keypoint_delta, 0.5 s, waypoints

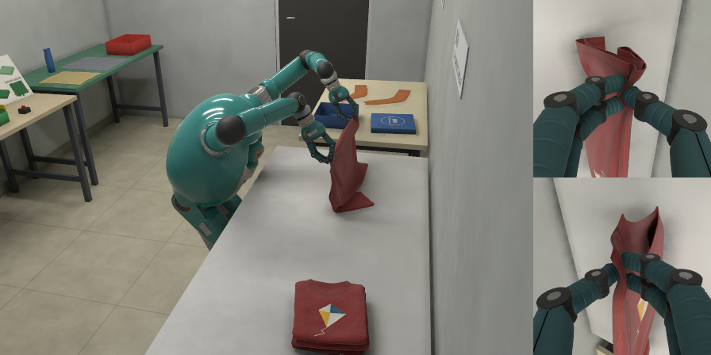R 195 771 1618, 49 86 -16, -82 51 25, 0, tips 0 -10 145, 12 6 146, -12 7 147. L 336 769 2011, 48 86 -17, 81 -51 -29, 0, tips 0 9 145, 12 -5 147, -12 -4 146. Base. Camera 997, -2 46 89, 100 4 0

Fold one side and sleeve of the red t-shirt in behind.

R485516505496502500496501500t500526484i500480489m500478489 L485516505497502501497501501t500475485i500521488m500519490 B500500500
